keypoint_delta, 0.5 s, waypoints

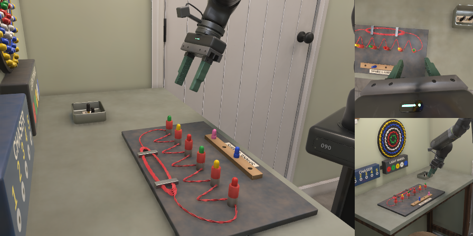R 30 176 706, -37 90 -23, -53 0 85, 58. Base. Camera 318, 1 36 93, 100 -3 0

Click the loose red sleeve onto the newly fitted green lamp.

R527450517503501496498501504 B500500500
